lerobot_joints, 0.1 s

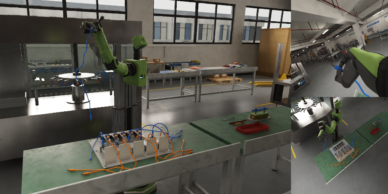R joints 110 58 67 -87 43, 373 -727 1670, 86 -29 -43, -17 -94 31, 0, tips 19 36 106, 19 56 108, 7 46 62, -10 44 56. Torso joints 819. Base. Camera 1580 -1591 1629, -64 73 -24, 75 67 1
{"j1.pos": 109.6, "j2.pos": 58.0, "j3.pos": 66.8, "j4.pos": -86.9, "j5.pos": 42.7, "grip.pos": 0, "thumb_x.pos": 18.7, "thumb_y.pos": 35.6, "thumb_z.pos": 106.0, "index_x.pos": 18.6, "index_y.pos": 55.6, "index_z.pos": 107.8, "middle_x.pos": 6.6, "middle_y.pos": 45.6, "middle_z.pos": 62.2, "ring_x.pos": -10.4, "ring_y.pos": 43.7, "ring_z.pos": 55.5, "t1.pos": 818.9, "forward.pos": 0.0, "left.pos": 0.0, "turn_left.pos": 0.0}

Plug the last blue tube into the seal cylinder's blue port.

{"j1.pos": 114.2, "j2.pos": 59.3, "j3.pos": 60.1, "j4.pos": -82.4, "j5.pos": 30.6, "grip.pos": 0, "thumb_x.pos": 17.8, "thumb_y.pos": 48.6, "thumb_z.pos": 99.0, "index_x.pos": 21.6, "index_y.pos": 40.6, "index_z.pos": 96.8, "middle_x.pos": 6.6, "middle_y.pos": 45.6, "middle_z.pos": 62.3, "ring_x.pos": -10.4, "ring_y.pos": 43.7, "ring_z.pos": 55.6, "t1.pos": 818.9, "forward.pos": -0.1, "left.pos": 0.0, "turn_left.pos": 0.0}
